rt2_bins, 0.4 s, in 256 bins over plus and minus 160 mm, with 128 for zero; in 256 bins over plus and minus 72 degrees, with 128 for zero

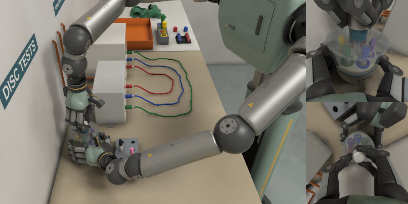R 665 -110 126, 1 1 -100, 77 64 2, 29, tips 0 -19 145, 23 7 142, 0 28 148, -23 9 143. L 667 -107 38, 18 -95 -25, -98 -19 -1, 98, tips 0 57 145, 23 -57 147, 0 -59 147, -23 -60 147. Base. Camera 778 644 790, -35 -70 -62, -90 44 2

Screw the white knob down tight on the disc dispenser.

0 128 128 128 128 128 128 158 128 115 128 128 147 131 128 133 127 128 141 130 129 128 128 128 128 128 20 128 138 128 128 122 128 128 122 128 128 123 128 128 128 128
